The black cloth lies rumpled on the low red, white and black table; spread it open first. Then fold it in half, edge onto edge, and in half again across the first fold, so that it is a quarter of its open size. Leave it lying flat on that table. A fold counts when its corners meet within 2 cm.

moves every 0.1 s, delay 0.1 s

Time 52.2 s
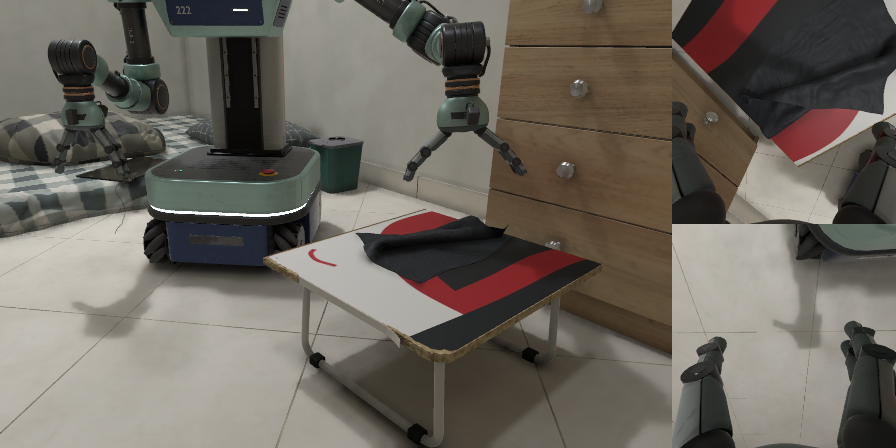C519 R361564523500600500599500489126t500425646i512574647m488574647e369532597 L553555474509599490400508497126t500602627i512398629m488400630e553495560

L475491502495481500500
L476491502495481500500
L476492503495481500500
L477492503495482500500
L486494502497489500500
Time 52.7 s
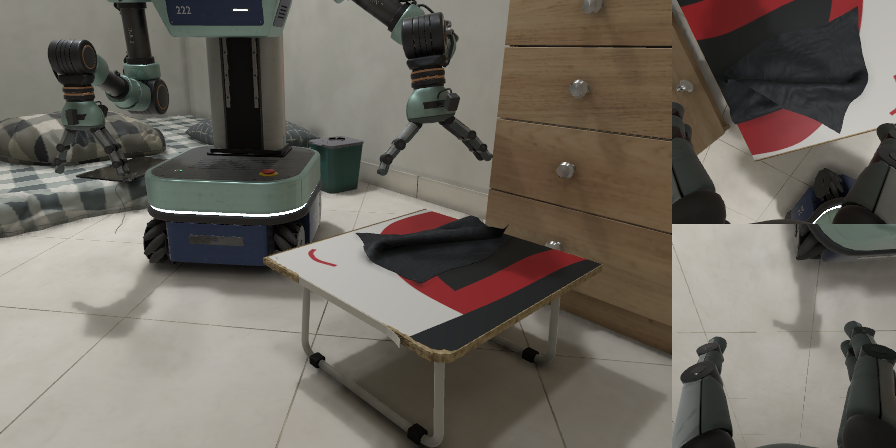C519 R361564523500600500599500489126t500425646i512574647m488574647e369532597 L540552475514598484407507463126t500602625i512398629m488398629e551499562

L495497500
hold
hold
hold
L501521504504504502500
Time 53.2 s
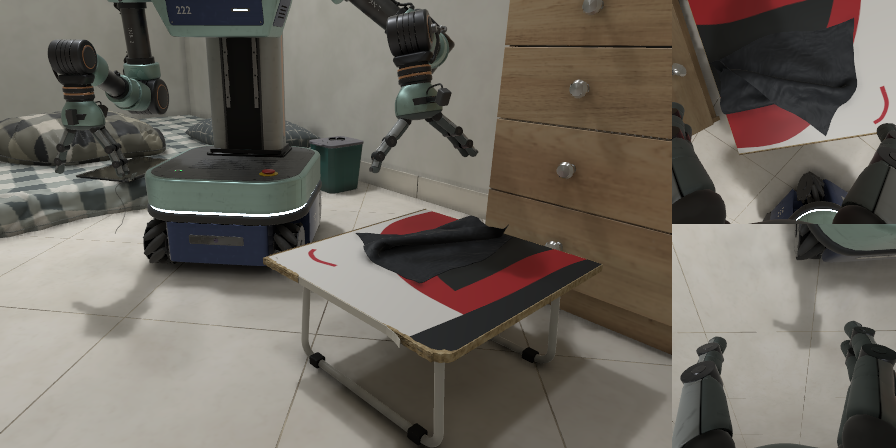C519 R361564523500600500599500489126t500425646i512574647m488574647e369532597 L538551476515598484410506457126t500602625i512398629m488398629e550500562

L503543507508509505500
L504555509509511506500
L503552508508510505500
L502550507508509504500
L502546505506507503500
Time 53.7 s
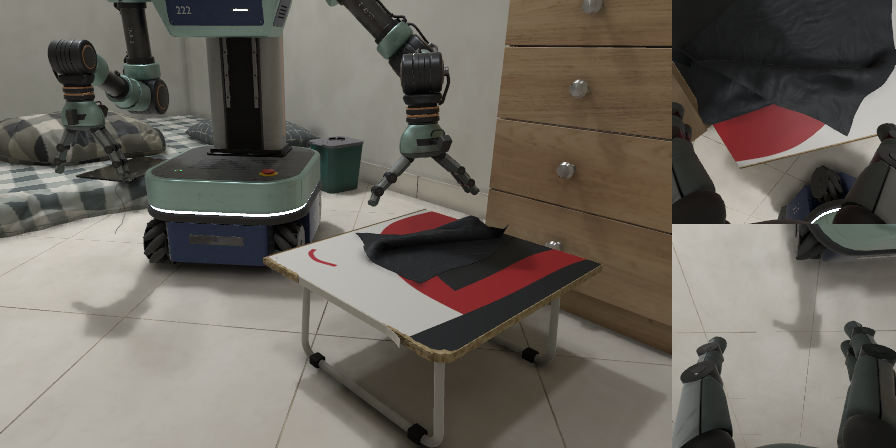C519 R361564523500600500599500489126t500425646i512574647m488574647e369532597 L539574479505600496404503471126t500602625i512398629m488398629e539512560

L501533503503504501500
L500520502
L500509501
hold
hold
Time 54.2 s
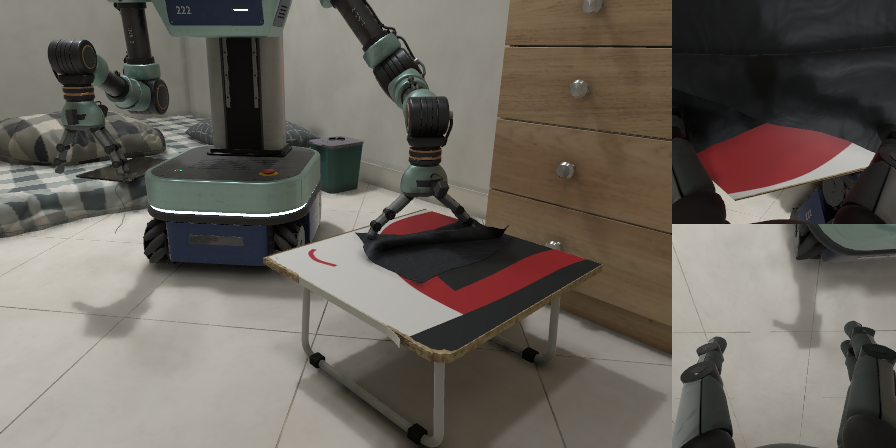C519 R361564523500600500599500489126t500425646i512574647m488574647e369532597 L539587480502600500403502477126t500603625i512398628m488398628e534515559

Lt500499501
L499501501500500499500
L493500505500502499500
L485500510500503499500t500498501
L481500513500504499500
L482501512500504499500
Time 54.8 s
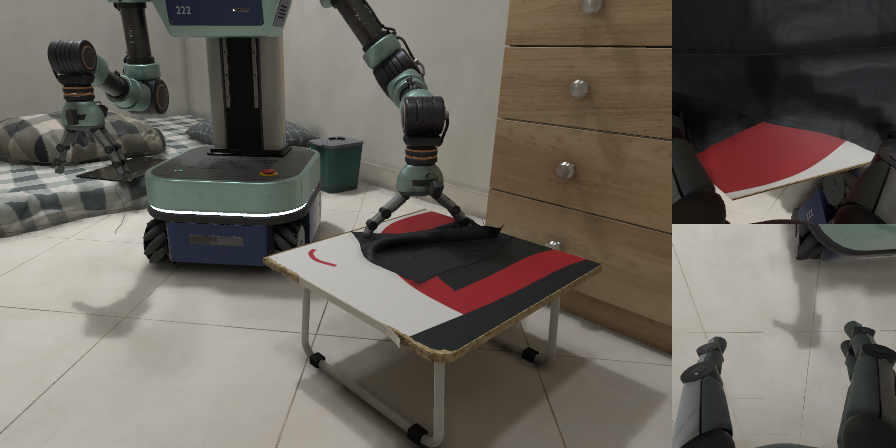C519 R361564523500600500599500489126t500425646i512574647m488574647e369532597 L535587483502600499402502480126t500602625i512397628m488397628e533516562

L489501508
L495501504501501499500
hold
hold
L500489502m500501501
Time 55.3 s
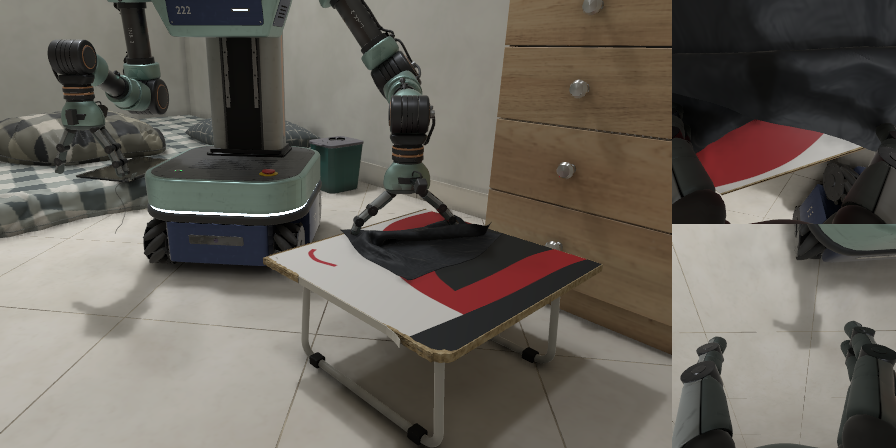C519 R361564523500600500599500489126t500425646i512574647m488574647e369532597 L532587485502600499402501483126t500601626i512397628m488397628e533517564

L500479502
L499482500t500501500
L499492500
hold
hold
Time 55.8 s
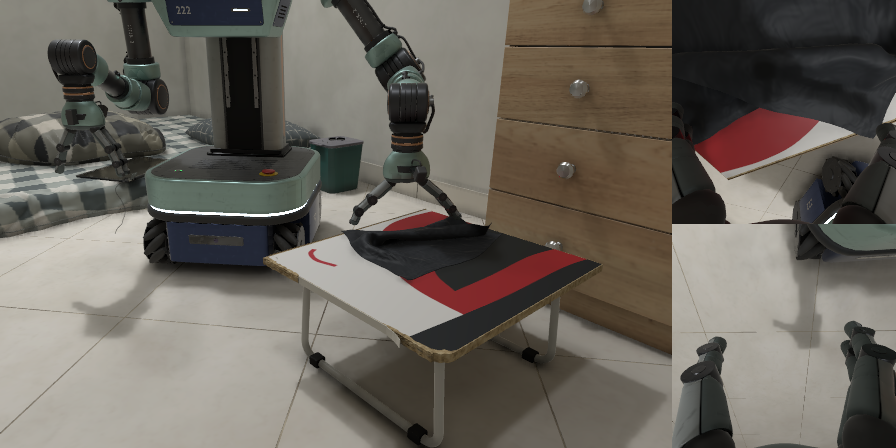C519 R361564523500600500599500489126t500425646i512574647m488574647e369532597 L531582485503600499402502483126t500602626i512397628m488398629e535515564

L495488502496505498500t500491507i500510506m500509505
L488478504492511496500t500488510i500514509m500513508
L485478505492515494500t500488509i500513508m500512507
L486486503496515493500t500489509i500512508m500511508
L485491502497516493500t500489508i500512508m500512508
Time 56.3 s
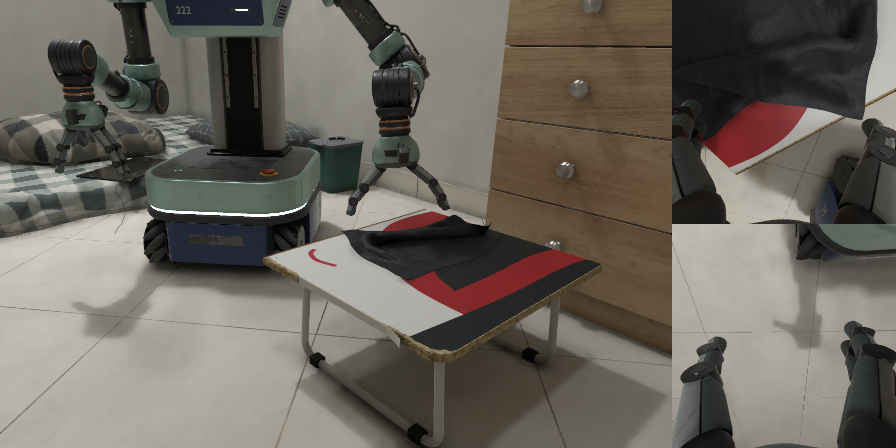C519 R361564523500600500599500489126t500425646i512574647m488574647e369532597 L526574486509599489400510501126t500589636i512412637m488411637e537514570

L482492502497516492500t500489507i500512508m500513508
L481493502497516492500t500488507i500512507m500514507
L481494501497516492500t500490504i500512504m500513504
L483495501497516492500t500492503i500513502m500511502
L485496501497516492500t500493501i500512501m500512501
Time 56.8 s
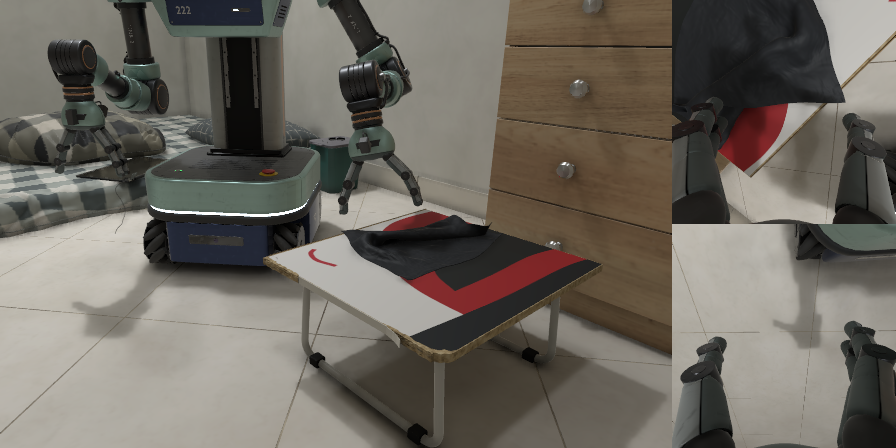C519 R361564523500600500599500489126t500425646i512574647m488574647e369532597 L517571487519596479407524529125t500573645i512431647m488431647e527522575

L485496501497516492500i500512500m500512500
L485496501497516492500t500495500i500511500m500511500
L486496502497516492500t500490500i500511500m500511500
L486496502497516491500t500490500i500511500m500512500
L486496501497515492500t500490500i500511500m500512500
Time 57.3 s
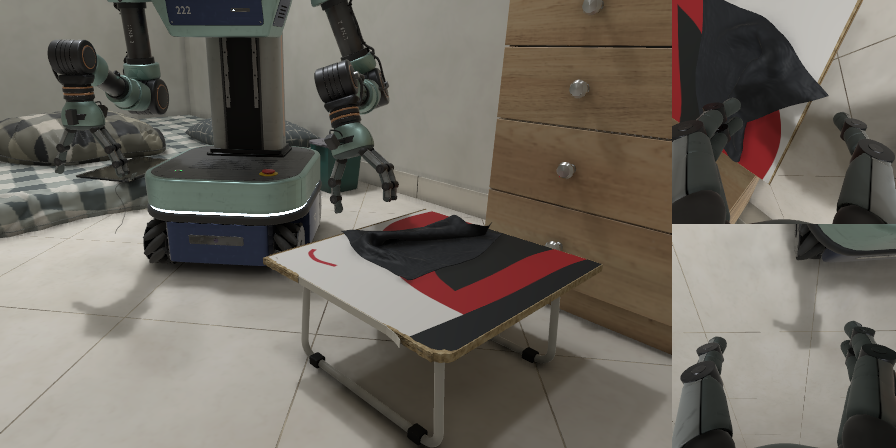C519 R361564523500600500599500489126t500425646i512574647m488574647e369532597 L510569487525591468425539553096t500561646i512448647m488448647e514527582

L485497501497516492500t500492500i500511500m500511500
L485497501497516492500t500492500i500511500m500512500
L485496501497516492500t500491500i500512500m500512500
L486496501497516492500t500490500i500512500m500512500
L487496501497515492500t500490500i500511500m500506500
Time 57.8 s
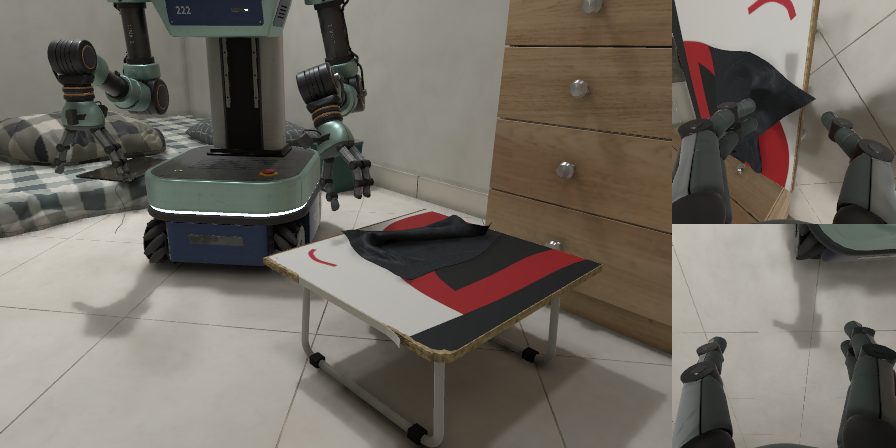C519 R361564523500600500599500489126t500425646i512574647m488574647e369532597 L502568487527585456449552569066t500548646i512464647m488465647e500530590

L492498501498509495500t500490500i500505500m500505500
Lt500491500i500504500m500504500
L500499501t500489500
Lt500499499m500501499
Lt500493498i500507498m500507498
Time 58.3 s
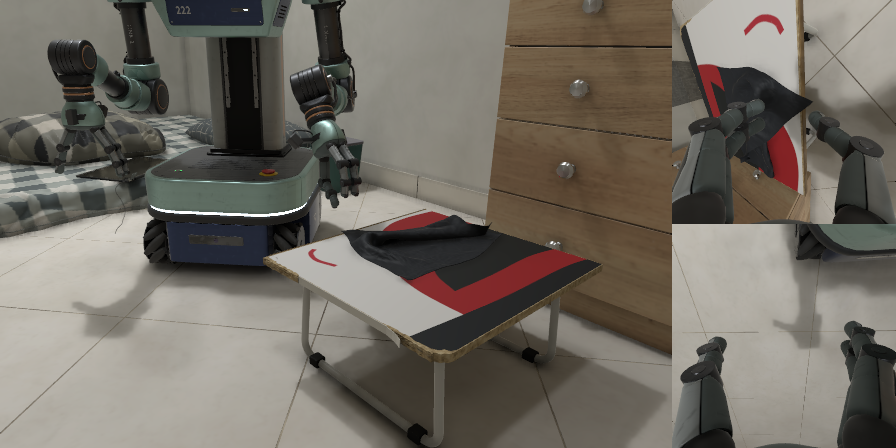C519 R361564523500600500599500489126t500425646i512574647m488574647e369532597 L500567487527583452457555572046t500535646i512471647m488471647e497530593

Lt500496500i500501500m500501500
Lt500494499i500503499m500503500
Lt500488498i500507499m500507499
Lt500498500i500498500m500498500
hold
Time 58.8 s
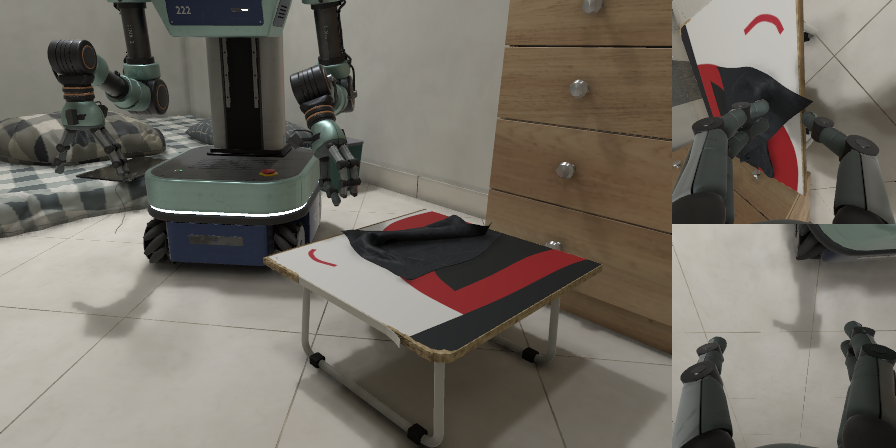C519 R361564523500600500599500489126t500425646i512574647m488574647e369532597 L500567487527584452457555572031t500525644i512477646m488477646e497530593

L499500500m500495501
hold
hold
hold
L500517503496500498500t500498500i500501500m500502500
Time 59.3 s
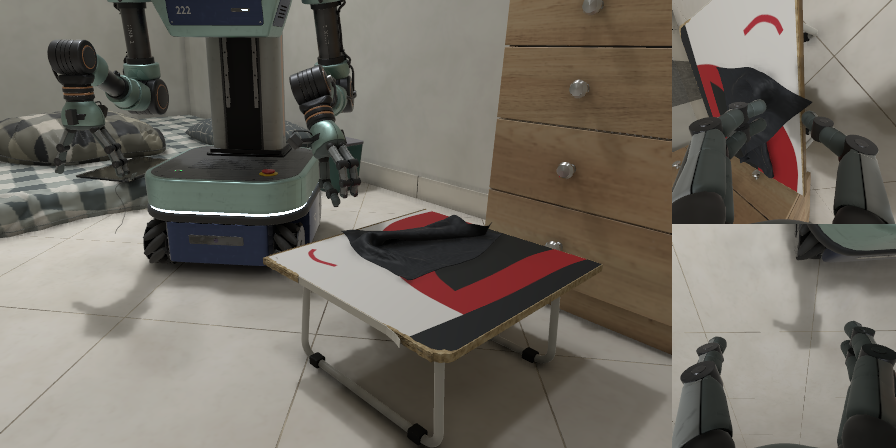C519 R361564523500600500599500489126t500425646i512574647m488574647e369532597 L500567487527584452457555572039t500529645i512472646m488472646e496530593

L500534506493500496500t500495499i500504499m500504499
L500538506493501496500t500498500i500501500m500501500
L501531501495501497500t500501500
L503522496497500498500i500499501
L505514492498500499500
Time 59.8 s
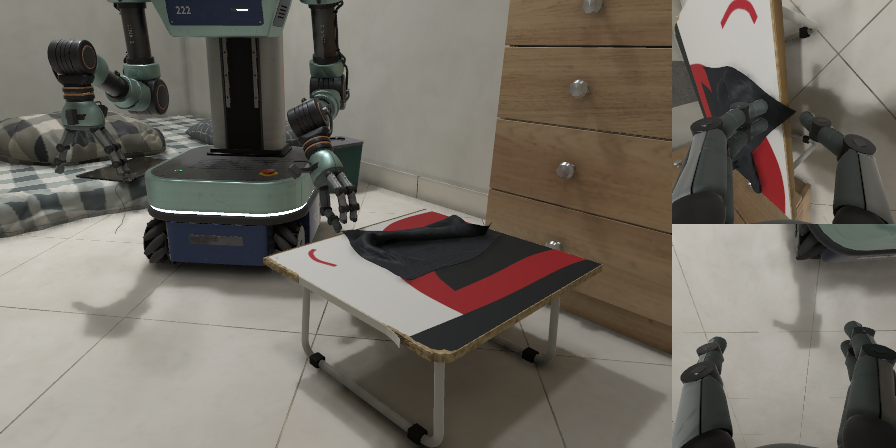C519 R361564523500600500599500489126t500425646i512574647m488574647e369532597 L500582488531577445461563567035t500527645i512474646m488474646e492529599

L507507489
L507502489499500500500
L505499492
hold
L500499500
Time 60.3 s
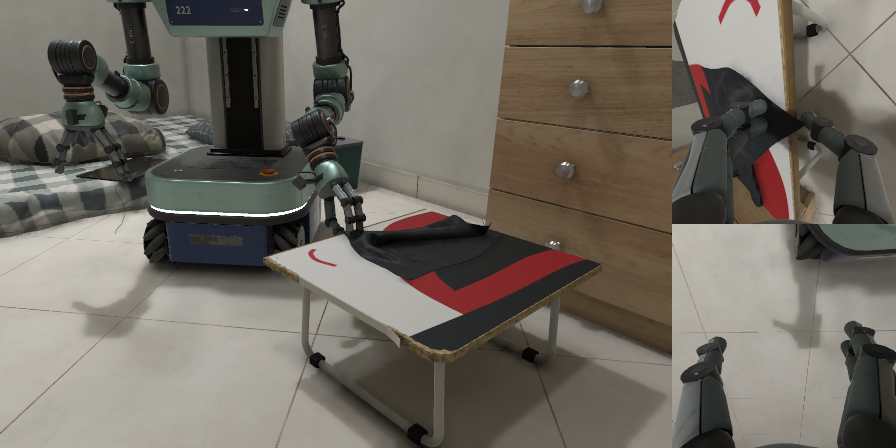C519 R361564523500600500599500489126t500425646i512574647m488574647e369532597 L503585483532576443461565565037t500528645i512473647m488474646e495530594

hold
Lt500497500i500504500m500504500
L500497501501500501500t500496500i500505500
L499495501502500502500i500505500m500505500
L499494501503500502500t500496500i500505500m500505500
L499493501503500501500t500496500i500505500m500504500
